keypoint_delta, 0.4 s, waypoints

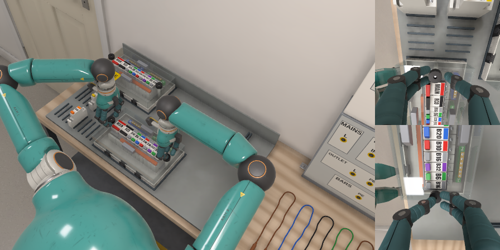R -9 1017 636, 0 100 -1, 54 1 84, 7, tips 0 -11 145, 12 13 147, -12 12 147. L -212 1030 786, 0 100 0, 60 0 80, 27, tips 0 22 145, 12 -22 147, -12 -22 147. Base. Camera 1126, 4 80 60, 100 -6 0

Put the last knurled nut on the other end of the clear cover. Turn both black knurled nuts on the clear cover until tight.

R498497501487499478515500520t500486501i500510500m500510500 L500500501489500473510500526t500466482i500528488m500529488 B500500500
